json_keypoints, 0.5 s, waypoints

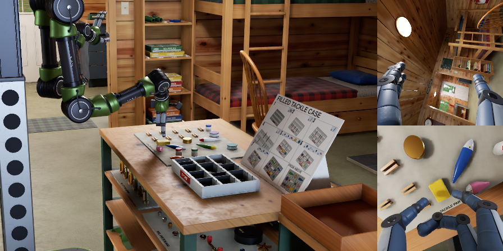R 477 -132 65, 0 -3 -100, -45 -89 2, 20, tips 0 -32 145, 12 31 147, -12 -22 98. L 410 587 432, 64 71 29, 19 22 -96, 126, tips 0 75 145, 12 -74 147, -12 -74 147. Base. Camera -250 -2331 718, 35 90 -26, 93 -36 1
{"right": {"points": [477.6, -129.1, 185.1, 486.1, -114.5, 64.6, 468.2, -149.9, 65.6], "thumb": [0.0, -32.2, 145.3], "index": [11.5, 30.8, 147.1], "middle": [-11.5, -21.8, 97.7]}, "left": {"points": [333.3, 502.2, 397.4, 424.4, 603.3, 362.6, 396.0, 571.4, 502.3], "thumb": [0.0, 75.2, 145.4], "index": [11.5, -74.0, 146.6], "middle": [-11.5, -74.0, 146.6]}, "base": [0.0, 0.0, 0.000]}

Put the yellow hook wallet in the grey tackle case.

{"right": {"points": [474.5, -129.3, 143.8, 482.7, -114.4, 23.3, 465.4, -150.7, 24.3], "thumb": [0.0, -32.2, 146.0], "index": [11.5, 30.3, 147.0], "middle": [-11.5, -21.7, 97.7]}, "left": {"points": [333.5, 502.2, 397.4, 424.5, 603.3, 362.5, 396.3, 571.5, 502.3], "index": [11.5, -74.1, 146.5], "middle": [-11.5, -74.1, 146.5]}, "base": [0.1, 0.1, 0.000]}
